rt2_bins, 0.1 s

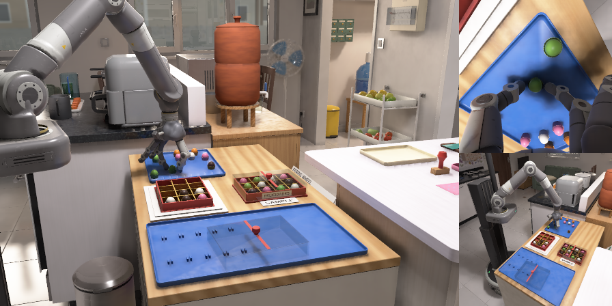R 559 217 34, 0 -1 -100, -50 86 -1, 38, tips 0 -32 176, 30 125 157, 0 29 178, -30 125 157. Base. Camera -8 -1214 535, 47 83 -29, 87 -50 -1

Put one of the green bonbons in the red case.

0 128 128 127 128 128 128 192 128 128 128 128 128 128 128 128 128 128 128 128 128 128 128
